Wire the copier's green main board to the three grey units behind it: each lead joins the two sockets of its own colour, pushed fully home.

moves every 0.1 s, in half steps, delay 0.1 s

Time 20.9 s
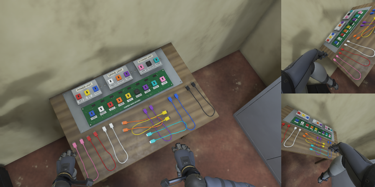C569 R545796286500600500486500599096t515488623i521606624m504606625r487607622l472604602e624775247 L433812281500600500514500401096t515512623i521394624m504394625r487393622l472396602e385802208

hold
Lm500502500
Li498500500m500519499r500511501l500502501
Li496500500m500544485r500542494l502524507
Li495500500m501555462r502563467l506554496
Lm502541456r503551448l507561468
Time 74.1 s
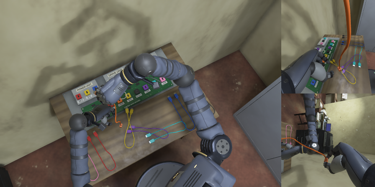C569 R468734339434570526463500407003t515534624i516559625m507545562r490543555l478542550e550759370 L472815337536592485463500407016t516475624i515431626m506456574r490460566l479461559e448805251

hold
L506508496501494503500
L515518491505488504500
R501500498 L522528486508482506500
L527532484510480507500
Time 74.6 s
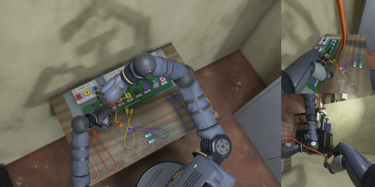C569 R468734339434570526463500407003t515534624i516559625m507545562r490543555l478542550e550759370 L474817336535593488467501406016t516475624i515431626m506456574r490460566l479461559e448807249

L524528486509482504500
L517522490505486502500
L509512495
L503502499502498501500
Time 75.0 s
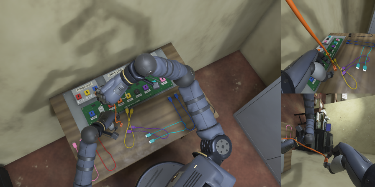C569 R468734339434570526463500407003t515534624i516559625m507545562r490543555l478542550e550759370 L479823334532595499480506402016t516475624i515431626m506456574r490460566l479461559e446814241

L500500500
hold
hold
L504508500
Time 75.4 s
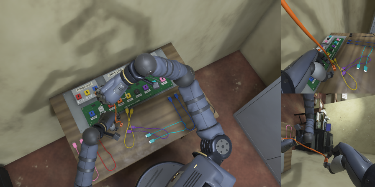C569 R468734339434570526463500407003t515534624i516559625m507545562r490543555l478542550e550759370 L479823334532595500481506402016t516475624i515431626m506456574r490460566l479461559e446815240

L510520502e502506496
L514530504501500498500e504512495
L512534503
L510528502
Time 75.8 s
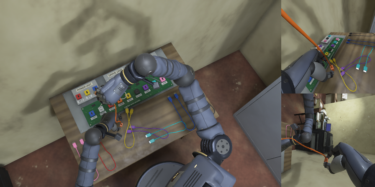C569 R468734339434570526463500407003t515534624i516559625m507545562r490543555l478542550e550759370 L481828334533594500481507402016t516475624i515431626m506456574r490460566l479461559e447816239

L506518501
L504508500
hold
hold
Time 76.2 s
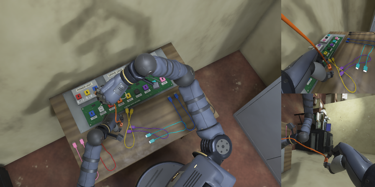C569 R468734339434570526463500407003t515534624i516559625m507545562r490543555l478542550e550759370 L482832334533594500481507402016t516475624i515431626m506456574r490460566l479461559e448819239

Lt499497500i500506499
Lt499496500
Lt500496500i501506500
Lt500496500i500504500
Lt500497500i500504500
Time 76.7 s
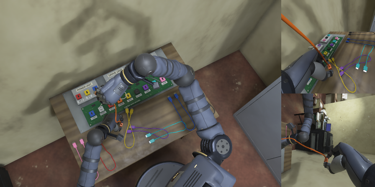C569 R468734339434570526463500407003t515534624i516559625m507545562r490543555l478542550e550759370 L482832334533594500481507402009t515471624i516437625m506456574r490460566l479461559e448819239

Lt500497500i500505500
Lt500501500i500501500
Lt501488496i502512495m500500499r500500499l500500499
Lt503474490i505524489m500500497r500500497l501500497
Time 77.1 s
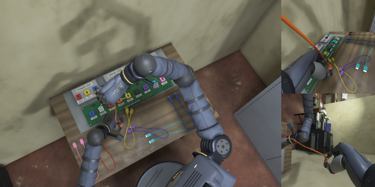C569 R468734339434570526463500407003t515534624i516559625m507545562r490543555l478542550e550759370 L482832334533594500481507402007t515470624i516440626m506456574r490460566l479461559e448819239

Lt504465484i506531483
Lm500500497r500500497
Li506531483m500500497r500500497l501500498
Lm500500497l500500498
